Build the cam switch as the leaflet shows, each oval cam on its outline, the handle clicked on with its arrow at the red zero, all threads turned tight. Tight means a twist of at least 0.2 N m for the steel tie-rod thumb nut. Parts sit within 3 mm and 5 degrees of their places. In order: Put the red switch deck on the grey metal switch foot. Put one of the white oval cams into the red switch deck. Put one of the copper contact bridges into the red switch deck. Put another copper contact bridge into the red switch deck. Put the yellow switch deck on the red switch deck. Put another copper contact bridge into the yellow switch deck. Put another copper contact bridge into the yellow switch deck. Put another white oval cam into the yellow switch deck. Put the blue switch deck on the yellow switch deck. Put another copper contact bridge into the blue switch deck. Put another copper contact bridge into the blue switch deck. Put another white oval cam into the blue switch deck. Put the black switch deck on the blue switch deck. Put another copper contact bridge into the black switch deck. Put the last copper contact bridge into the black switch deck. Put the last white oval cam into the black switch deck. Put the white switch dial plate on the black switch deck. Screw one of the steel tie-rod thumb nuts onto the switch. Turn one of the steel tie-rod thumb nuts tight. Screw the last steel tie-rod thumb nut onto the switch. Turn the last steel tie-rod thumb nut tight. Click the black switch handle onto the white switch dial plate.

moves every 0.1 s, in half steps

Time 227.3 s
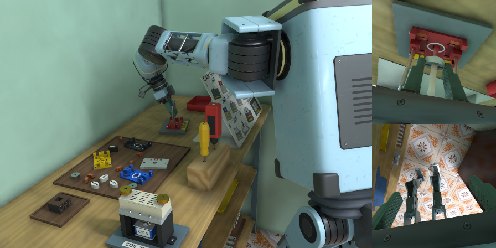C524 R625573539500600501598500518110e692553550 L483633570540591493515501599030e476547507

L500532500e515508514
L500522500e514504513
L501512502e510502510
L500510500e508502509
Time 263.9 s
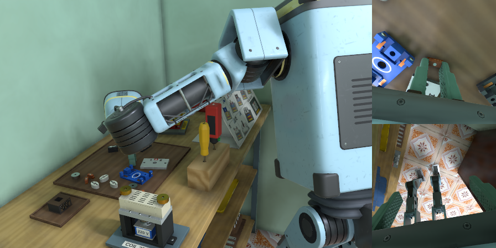C524 R625573539500600501598500518110e692552550 L449643493500600500495500600019e465577418

L500486500
L501470502
L505452507500504500500
L508444519500512500500
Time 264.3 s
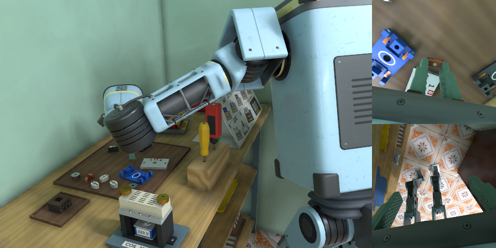C524 R625573539500600501598500518110e692552550 L450635494500600500497500600019e465576418

L520444550500530500500
L532454578499548498500
L535466585500552500500
L532476578500546500500
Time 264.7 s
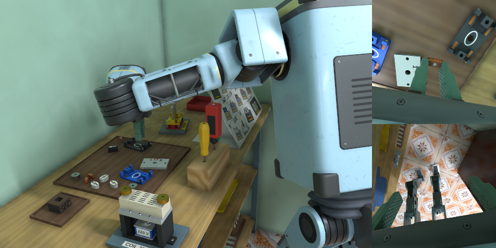C524 R625573539500600501598500518110e692552550 L456627509500600500530500595019e457565430

L526480569500542500500
Re500500500 L526478572500544500500e481360603
L531478580500548500500e498378613
L541482588501554497500e512414616
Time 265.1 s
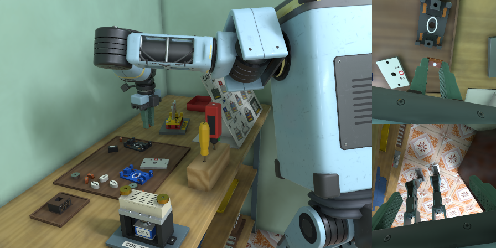C524 R625573539500600501598500518110e692552550 L462622525499600499561501580019e453538452

L542474600502560499500e523434615
L545470607500566500500e533450618
L548470612500570500500
L551470616502572499500
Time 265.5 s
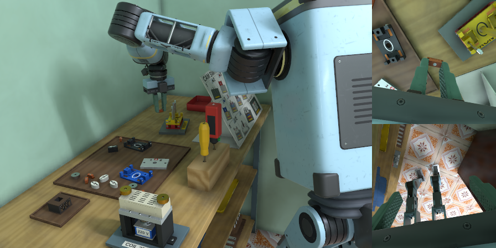C524 R625573539500600501598500518110e692552549 L472616548499600500591501541019e460526478

L550470614502572499500
Re498500501 L547472611500570500500e549508592
L540488594500558500500
L530506572500546500500
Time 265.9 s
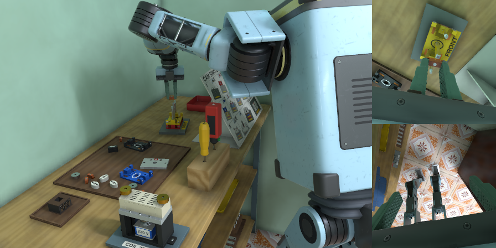C524 R625573539500600501598500518110e692552550 L481612570500600499600500495019e471527498

L515528543503528501500
L506550515
L498564501
L497566499500500500500
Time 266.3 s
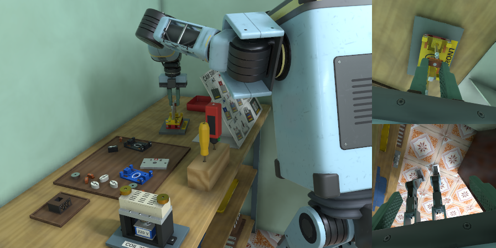C524 R625573539500600501598500518110e692552550 L482623574500600500599500486019e475533505

L499554498
L500540500
L500520500
hold
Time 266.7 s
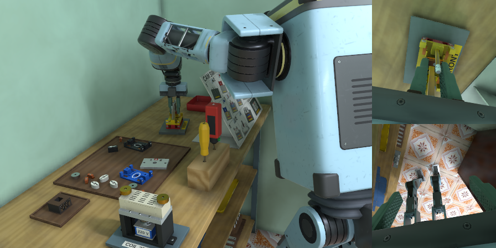C524 R625573539500600501598500518110e692552550 L482630574500600500599500486019e476538507

hold
L500500500
hold
L500502500
L501504502
L499508503
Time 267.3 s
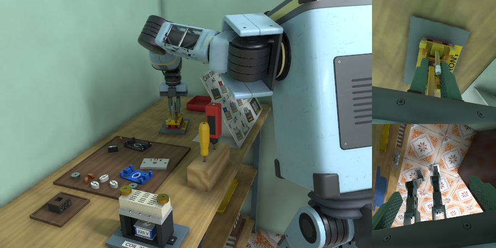C524 R625573539500600501598500518110e692552550 L482631574500600500599500486019e476538507

L501510504
L499510503
L501508502
L501508502
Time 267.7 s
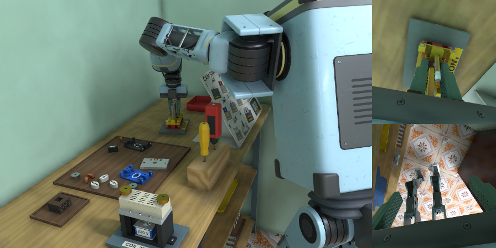C524 R625573539500600501598500518110e692552550 L483633575500600500599500486019e477540508

L501508502
L500506500
L500506500
L500506500
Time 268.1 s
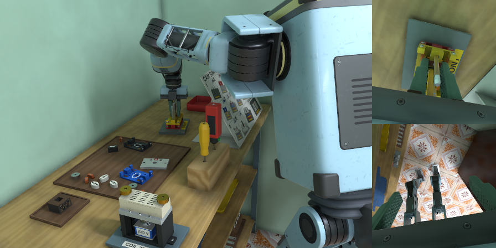C524 R625573539500600501598500518110e692552550 L483634575500600500599500486019e477541508

L500504500
L500502500
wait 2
L500502500500500500510
L500502500500500500504
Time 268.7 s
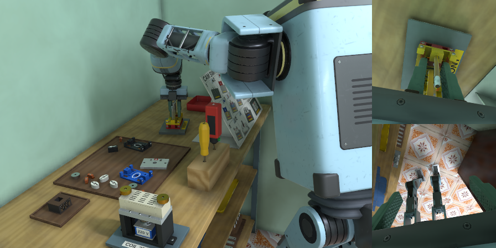C524 R625573539500600501598500518110e692552550 L483635575500600500599500486028e477541508

hold
hold
L500492500
L500478500
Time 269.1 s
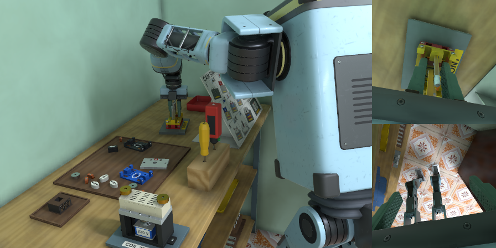C524 R625573539500600501598500518110e692552550 L483634575500600500599500486023e477541508

L500462500
L499446498
L499436498
L500432500
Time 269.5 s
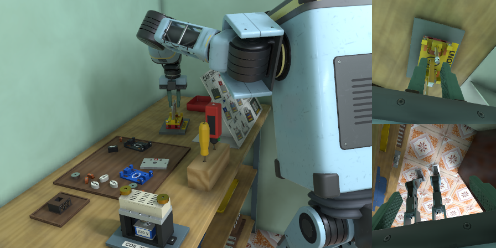C524 R625573539500600501598500518110e692552550 L482622575500600501599501486023e475535506

L499436498
L495440493
L483452475498502501500
L464474447498506501500
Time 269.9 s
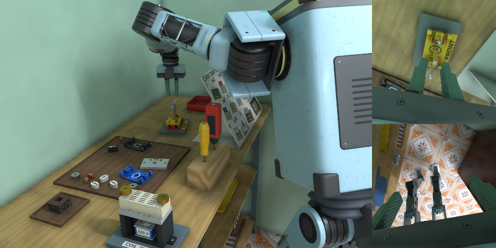C524 R625573539500600501598500518110e692552550 L480610571499600500599501485023e473528501

L447498423500508500500
L437514405500508500500
L430522395500510500500
L429526394499510498500
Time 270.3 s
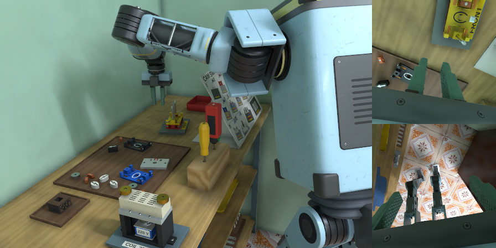C524 R625573539500600501598500518110e692552550 L466613550499600501598501478023e462528482

L429526394499510498503
L429526394498510501500
L429526391498512501500
L429526391498512501500
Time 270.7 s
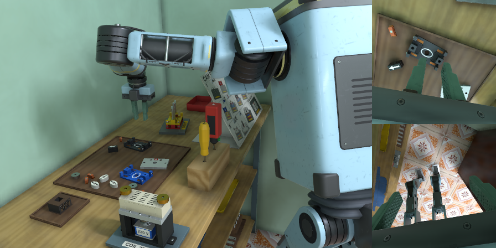C524 R625573539500600501598500518110e693552550 L451619527500600500595500470026e454537457

L431526392500510500500
L431526392500510500500
L431526392498510501500e521590400
L428526392498510501500e527568416
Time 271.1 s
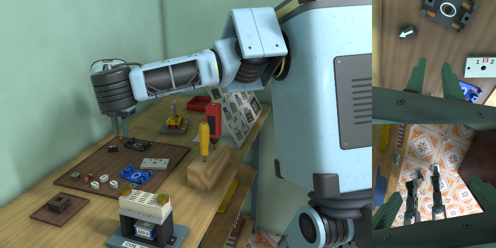C524 R625573539500600501598500518110e693552550 L437624504500600501593500462026e456557432

L428524392498510501500
L431526392498510501500
L434528397498508501500
L440532410498508501500
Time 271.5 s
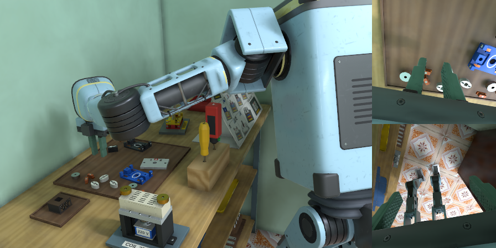C524 R625573539500600501598500518110e693552549 L423630482500600501590500456026e462568418

L455534434498506501500
L473534465
L491526487500502500500
L497512499
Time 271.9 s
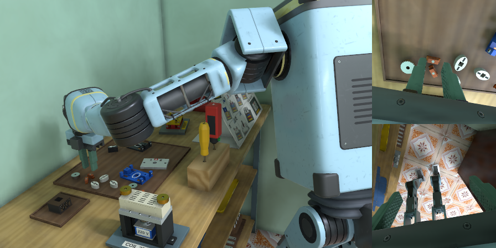C524 R625573539500600501598500518110e693552550 L418637475500600500588500453026e465570415

hold
hold
L500500500
L500502500
L501510502
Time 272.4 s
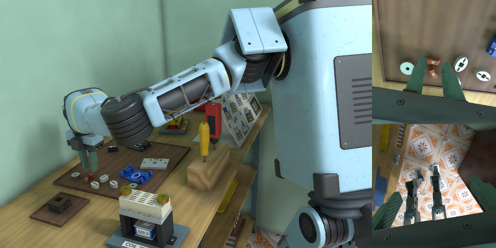C524 R625573539500600501598500518110e693552550 L418637475500600500588500453026e464570415

L499516503500498500500
L499522503
L499524503
L499522503
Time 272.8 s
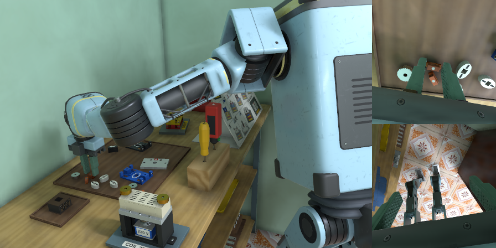C524 R625573539500600501598500518110e693552550 L418642476500600500589500454026e464571416

L500514500e497494502
Le499494498
L500500500
hold
hold
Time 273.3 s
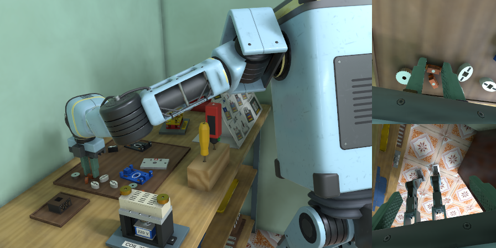C524 R625573539500600501598500518110e692552550 L418643476500600500589500454026e464570417

L500500500500500500490
hold
hold
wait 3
L500486500
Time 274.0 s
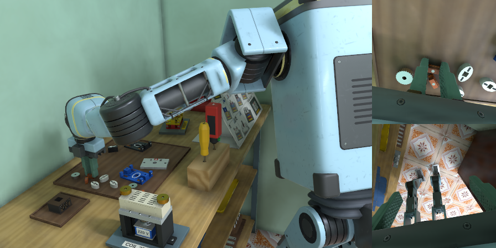C524 R625573539500600501598500518110e692552550 L418643476500600500589500454019e464570417

L500472500
L505456504
L512446514
L526448538500496500500
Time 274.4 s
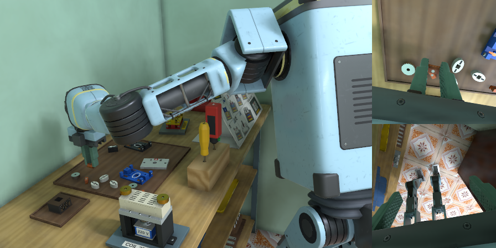C524 R625573539500600501598500518110e692552550 L419633478500600501589500455019e464569415

L544456564500492500500
L559466586500490500500
L567472597500490500500
L570476602500490500500
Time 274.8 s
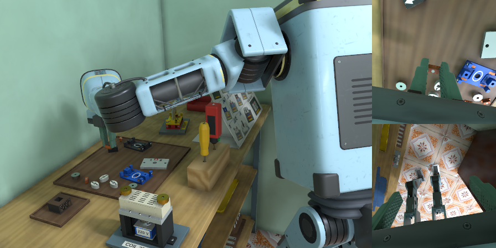C524 R625573539500600501598500518110e692552550 L432626497499600500592501461019e460565423

L570476602500490500500
L572474604502490499500
L572474604502490499500
L572476604502488499500e489400607
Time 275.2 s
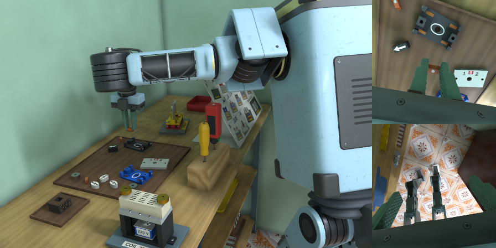C524 R625573539500600501598500518110e692552550 L448620518499600500595501468019e453549441

L572476604502488499500e499410615
L572476601502490499500e512426616
L570474602502490499500e522442613
L574476604502490499500
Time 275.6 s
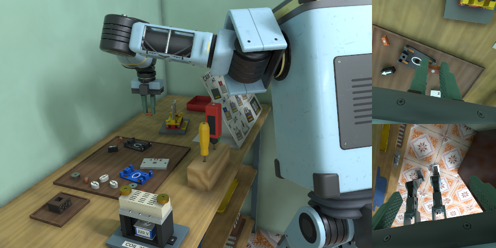C524 R625573539500600501598500518110e692552550 L463615540499600500597501477019e456532466

L573480603500490500500
L572476601502490499500
L568482594502490499500
L554498575503492501500
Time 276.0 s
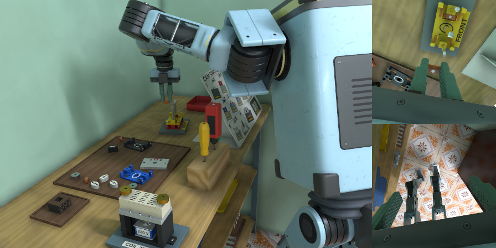C524 R625573539500600501598500518110e692552550 L478611561499600500599501484019e466526489

L538514554501494502500
L519536528
L507554510
L498564501502500499500
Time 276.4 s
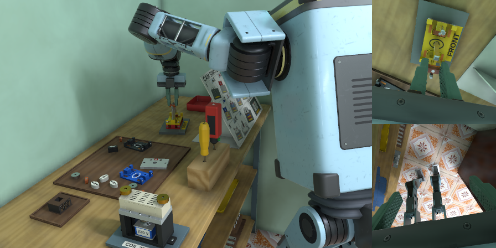C524 R625573539500600501598500518110e692552550 L481620566498600500599502486019e471529499

L498562501
L500550500
L500536500
L500518500
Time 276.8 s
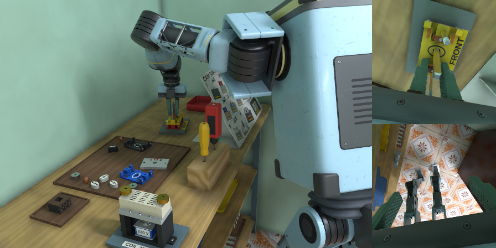C524 R625573539500600501598500518110e692552550 L481630566499600501599501486019e472534501

L499506498
hold
hold
hold
L500502500
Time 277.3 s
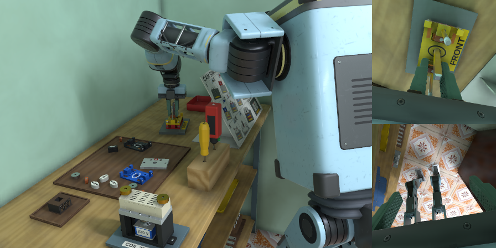C524 R625573539500600501598500518110e692552550 L481630566499600501599501486019e472535501

L500504500
L502508499
L502510499
L501510497
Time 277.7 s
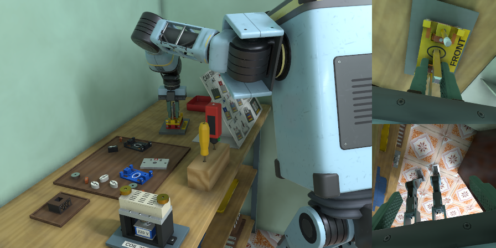C524 R625573539500600501598500518110e692552550 L481632566499600501599501486019e472535502

L499508498
L499508498
L499508498
L500506500
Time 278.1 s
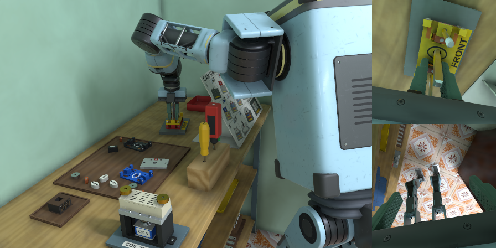C524 R625573539500600501598500518110e692552550 L481634566499600501599501486019e472536502

L500506500
L502506499
hold
L500502500
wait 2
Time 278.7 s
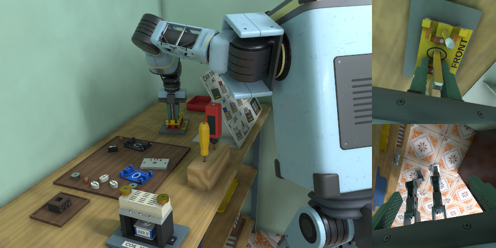C524 R625573539500600501598500518110e692552550 L481635566499600501599501486019e472537502

L500502500500500500510
L500502500500500500504
hold
hold
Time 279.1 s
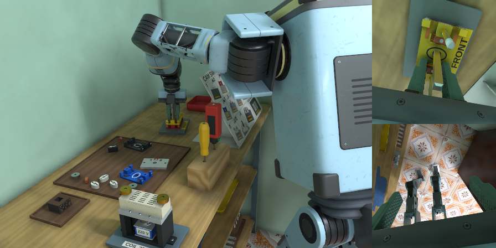C524 R625573539500600501598500518110e692552550 L481635566499600501599501486023e472537502

L500492500
L500476500
L500458500
L500442500
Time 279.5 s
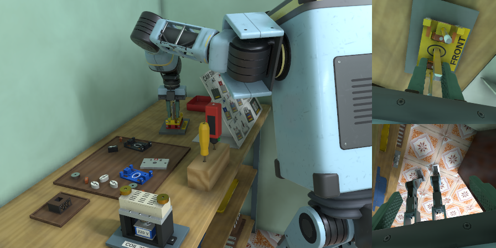C524 R625573539500600501598500518110e692552550 L481630566499600501599501486023e471534501

L500434500
L500430500
L497436495499498498500
L495440489499496498500
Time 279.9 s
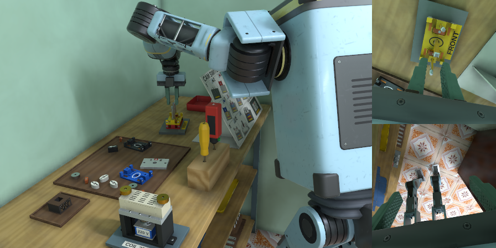C524 R625573539500600501598500518110e692552550 L481615565499600501599501487023e470527497

L482458466500490500503
L464482437500480500500
L448506407498472501504
L438520392498468501500
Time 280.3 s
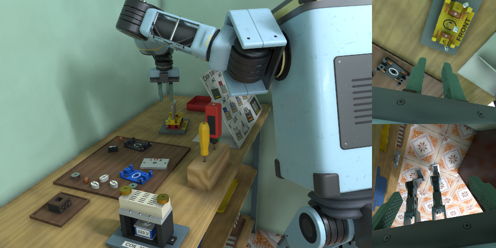C524 R625573539500600501598500518110e692552550 L474611553499600500600501500027e463524483

L436526386500466500500
L436528386500464500500
L438526389500466500504
L443526396499470498500
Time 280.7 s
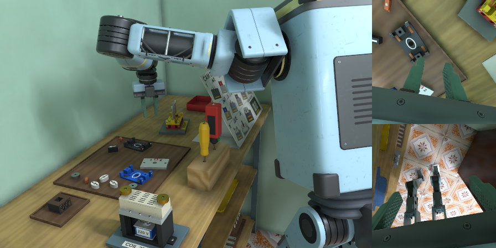C524 R625573539500600501598500518110e692552550 L461616529499600501597501526031e454534456

L448526400499470498500
L446526401498470501500e515634380
L443528396498468501503e533622392
L436528386497466499500e544598399
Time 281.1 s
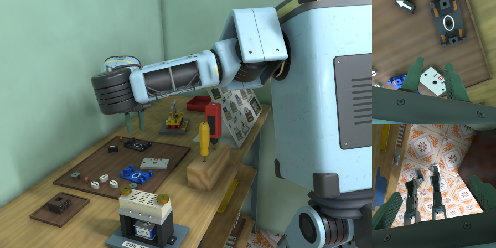C524 R625573539500600501598500518110e693552550 L450622507500600501588500547034e457562430

L438528385497466499500
L436528383498466501500
L438528385498466501504
L442532394498468501500
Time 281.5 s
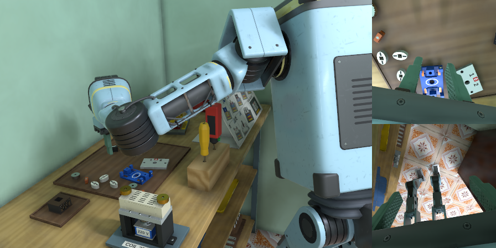C524 R625573539500600501598500518110e693552550 L437628483500600501574499568038e468576413

L449536409498472501500
L467536442498482501500
L483532473
L494522492
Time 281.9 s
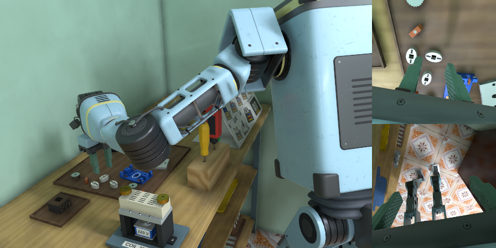C524 R625573539500600501598500518110e693552550 L429636469500600500563500577038e474580407

L497508499500500500500
L498500501
hold
L500500500
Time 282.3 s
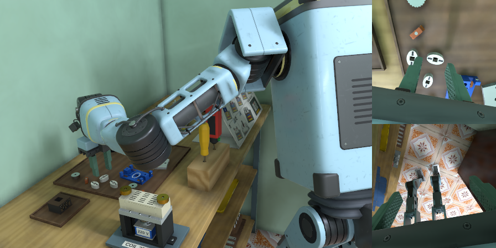C524 R625573539500600501598500518110e692552550 L429637469500600500563500577038e474580407

L501506502
L499516503e497496502
L499522503
L498526501
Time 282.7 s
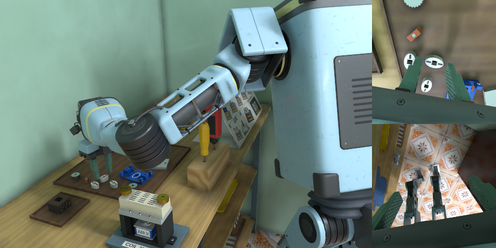C524 R625573539500600501598500518110e693552549 L429640470500600500563500577038e473580407

L498524501
L500520500
hold
L500504500
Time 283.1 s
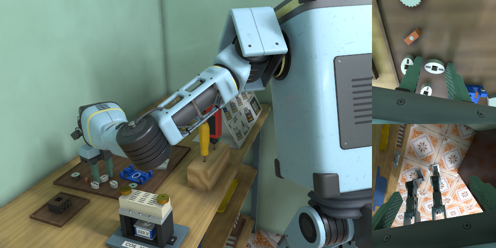C524 R625573539500600501598500518110e693552549 L429644470500600500563500577038e473581407

L498500501500500500489
hold
hold
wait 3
L500484500
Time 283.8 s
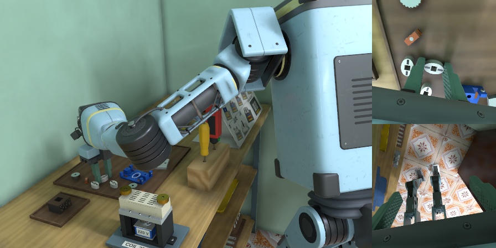C524 R625573539500600501598500518110e693552549 L429644470500600500564500577030e473581408

L501468502
L507452510500502500500
L513444523500506500500
L528448554500516500500
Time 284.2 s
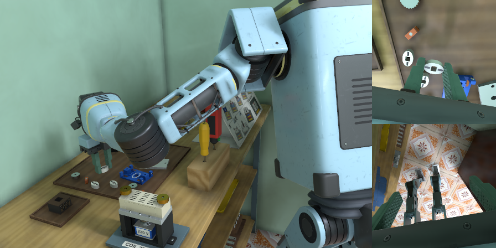C524 R625573539500600501598500518110e693552549 L430634472500600500565500576030e472579408

L544458584500524500500
L553468605500530500500
L557472611500532500500e448454570
L561474616500534500500
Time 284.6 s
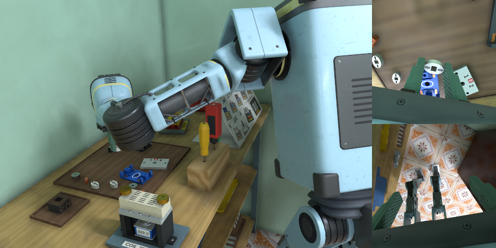C524 R625573539500600501598500518110e692552550 L441626493499600500579500561030e463572419

L561476616500534500500
L554476606502532499500
L546478592502528499500
L545478590500526500500e482364612
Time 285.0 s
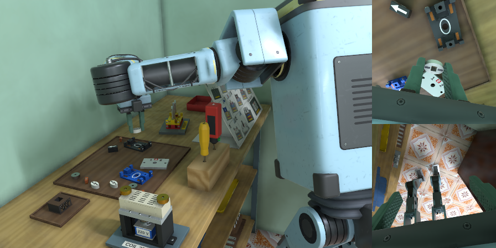C524 R625573539500600501598500518110e692552550 L453622515500600500592501540030e454551440

L551478598500528500500e500374626
L557480607502530499500e518406631
L562478615501532497500e530434632
L563476617501534497500
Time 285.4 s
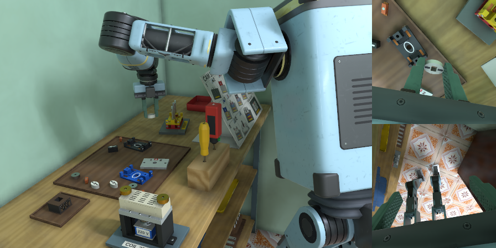C524 R625573539500600501598500518110e692552550 L464617537499600499598501519030e457529468

L563476617502536499500
L562476615502534499500
L558484606502530499500
L550494590502526499500
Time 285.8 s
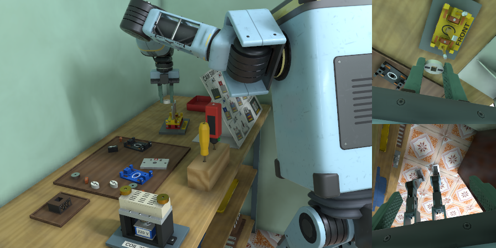C524 R625573539500600501598500518110e692552550 L477612562500600499600500494030e468525493

L531506559500518500500
L516516533501510502500
L505512511503504501500
L499504503
